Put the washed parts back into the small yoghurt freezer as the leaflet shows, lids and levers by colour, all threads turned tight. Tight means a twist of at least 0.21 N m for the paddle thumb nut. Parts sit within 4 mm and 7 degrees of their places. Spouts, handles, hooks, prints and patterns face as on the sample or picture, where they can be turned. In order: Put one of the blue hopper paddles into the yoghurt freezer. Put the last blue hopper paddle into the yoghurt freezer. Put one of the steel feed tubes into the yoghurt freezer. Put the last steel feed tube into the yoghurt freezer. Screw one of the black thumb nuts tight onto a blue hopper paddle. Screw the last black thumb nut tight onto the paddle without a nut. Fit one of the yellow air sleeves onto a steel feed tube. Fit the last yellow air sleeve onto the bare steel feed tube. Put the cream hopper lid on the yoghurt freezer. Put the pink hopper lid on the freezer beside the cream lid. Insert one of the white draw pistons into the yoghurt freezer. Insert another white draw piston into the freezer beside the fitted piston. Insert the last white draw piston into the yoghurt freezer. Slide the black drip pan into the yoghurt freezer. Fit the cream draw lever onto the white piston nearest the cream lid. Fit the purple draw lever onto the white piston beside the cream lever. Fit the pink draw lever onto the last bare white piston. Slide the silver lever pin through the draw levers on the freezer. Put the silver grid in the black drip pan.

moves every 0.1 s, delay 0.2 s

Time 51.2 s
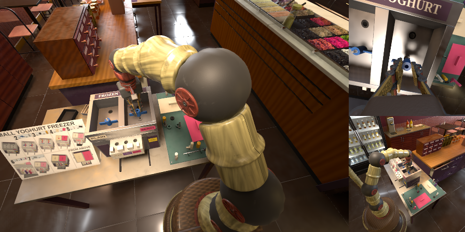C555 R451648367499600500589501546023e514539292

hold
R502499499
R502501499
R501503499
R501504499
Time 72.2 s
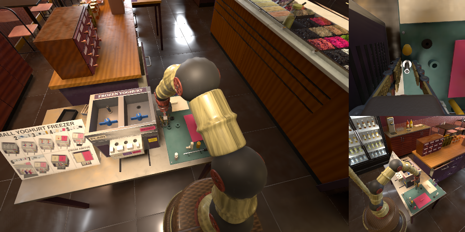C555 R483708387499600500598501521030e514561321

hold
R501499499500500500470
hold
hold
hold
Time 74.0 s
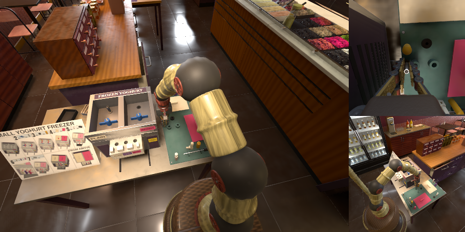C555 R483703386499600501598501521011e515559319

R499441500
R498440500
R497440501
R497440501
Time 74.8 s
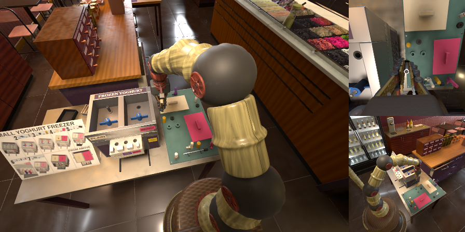C555 R480658387499600501598501521011e522542302

R481445499
R472450499
R461464499
R452482499
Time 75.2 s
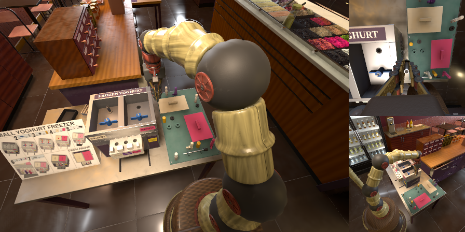C555 R473636387499600500598501521011e521538297

R451507501
R456526502
R467540502
R476544502
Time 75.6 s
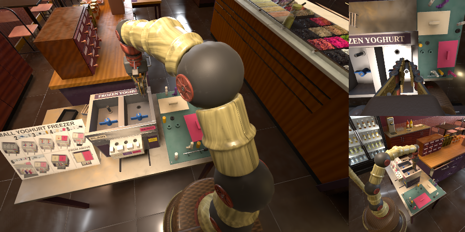C555 R454636387500600500598500521011e512543303

R487539501
R495530500
R501516499
hold
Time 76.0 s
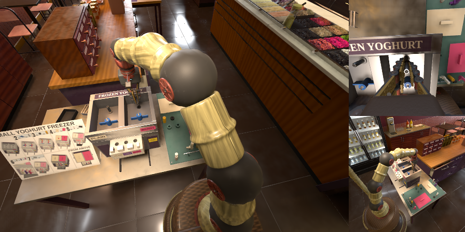C555 R447653388499600500598501521011e507548307

hold
hold
hold
R501500500
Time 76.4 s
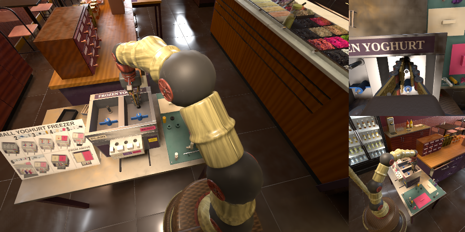C555 R447654388499600500598501521011e507549308

R501502499
R501503499
R501504499
R502504499
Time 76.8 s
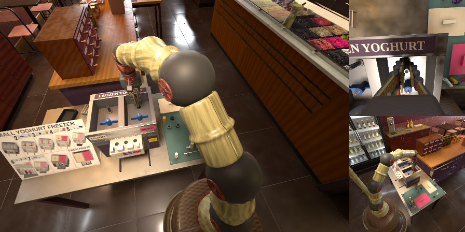C555 R447655388499600500598501521011e506549308

R502505499
R501504499
R501507499
R501509499
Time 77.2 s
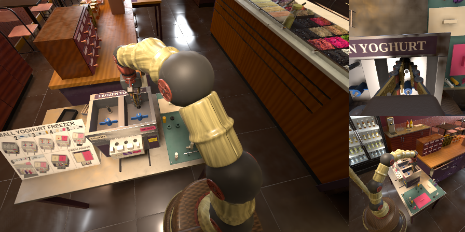C555 R447656388499600500598501521011e506549309

R501509499
R501509499
R501511499
R501512499
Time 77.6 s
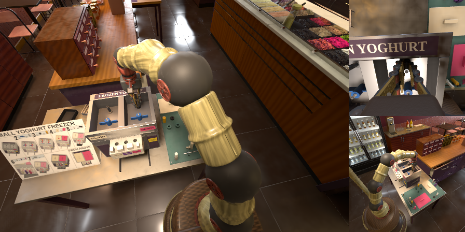C554 R446658389499600500598501521011e505550310

R501511499
R501511499
R501510499
R501511499
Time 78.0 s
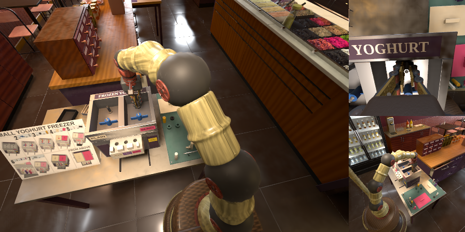C554 R446661389499600500598501521011e504551311

R501511499
R501511499
R501514499
R501516499
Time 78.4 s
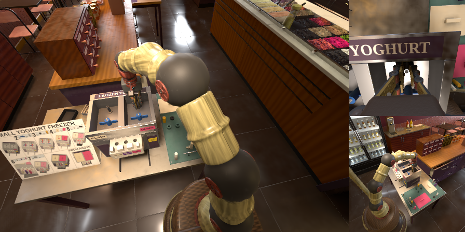C554 R446662389499600500598501521011e504552312

R501499500
hold
hold
R501499499
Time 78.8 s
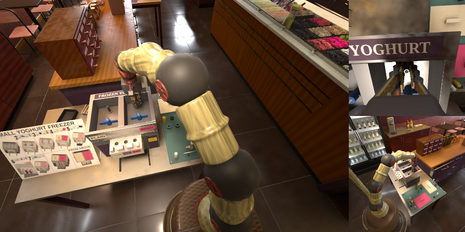C554 R446662389499600499598501521011e504552311

hold
hold
R502498499500500500500
hold
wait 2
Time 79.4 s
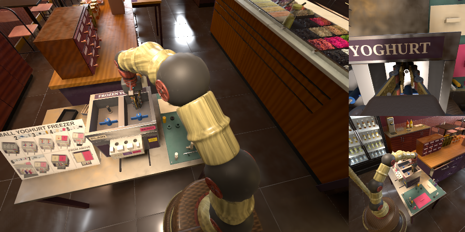C555 R447662388499600499598501521011e505551310

R501498499500500500513
hold
hold
hold
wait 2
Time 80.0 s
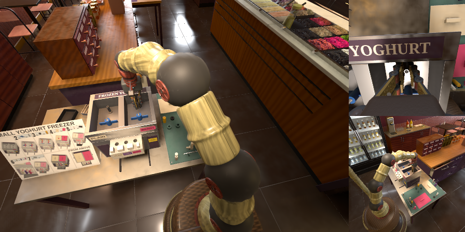C555 R447662388499600499598501521015e505551310

hold
hold
R502485499501500501518
R502471499
R505455501501496501500
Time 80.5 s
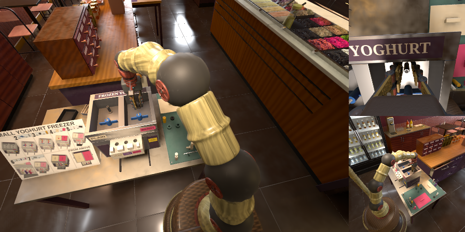C555 R447662388500600499598501521024e505551309

R511451503500492500500
R525453510500488500500
R538463515500485500500
R550477519499485500500
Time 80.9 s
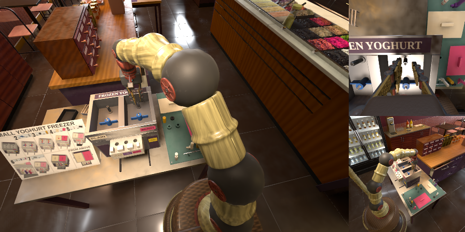C555 R451643390498600501595501530039e510545306

R553488521500486500500
R554502522500487499500
R552513521500488499500
R549524520500490499500
